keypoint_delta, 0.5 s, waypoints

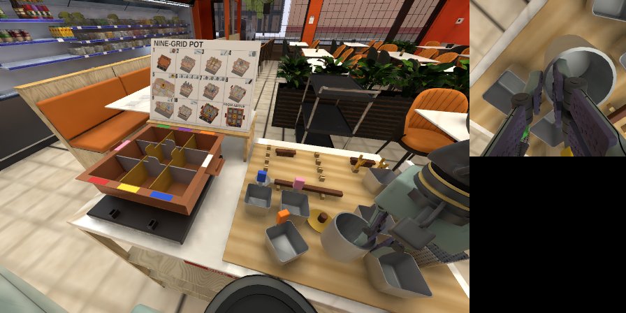R 246 295 110, 0 100 1, -51 -1 86, 10. Base. Camera 1343, 0 65 76, 100 0 0

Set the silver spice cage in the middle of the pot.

R430417581487500520497498502 B500500500
